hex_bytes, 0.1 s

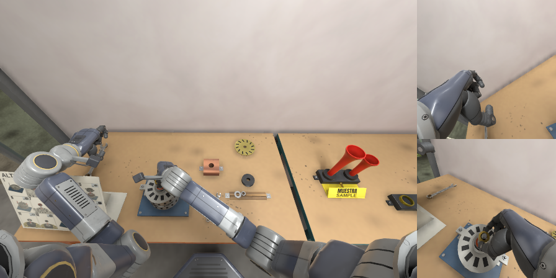R -203 630 308, -39 92 -7, -16 1 99, 14, tips 15 25 124, 15 65 126, 6 44 66, -10 42 59, -21 41 53. L -385 495 383, 0 92 39, -1 40 -92, 29, tips 16 -16 107, 16 -78 107, 7 -43 74, -10 -40 66, -22 -39 60. Base. Head 0 50. Camera 810, 0 77 64, 100 0 0

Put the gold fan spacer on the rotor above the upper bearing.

7E8805836800800800FFF800800800800800800800800800800800800800800800800800800800800800B22800800800800800800800800800800800800800800800800800800800800
